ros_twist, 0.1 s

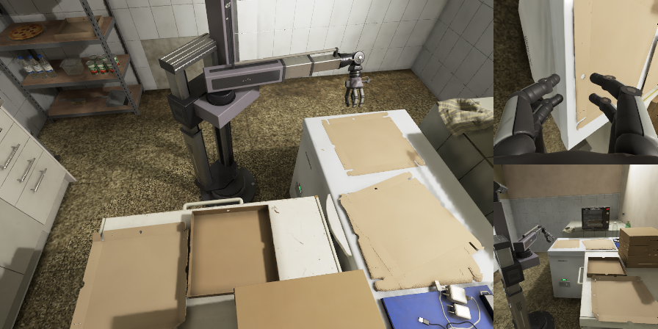R 621 498 43, 41 -37 -83, 62 -55 56, 45, tips 18 -31 147, 18 30 147, -18 30 146, -18 -30 147. Camera 874 -770 990, -39 46 -80, 78 63 -2

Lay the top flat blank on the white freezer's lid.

twist: {linear: {x: -0.032, y: 0.032, z: 0.062}, angular: {x: -0.25, y: -0.30, z: 0.00}}
gripper: {position: 0.060}
thumb: {thumb_x: 0.000, thumb_y: 0.000, thumb_z: 0.000}
index: {index_x: 0.000, index_y: 0.000, index_z: 0.000}
middle: {middle_x: 0.000, middle_y: 0.000, middle_z: 0.000}
ring: {ring_x: 0.000, ring_y: 0.000, ring_z: 0.000}
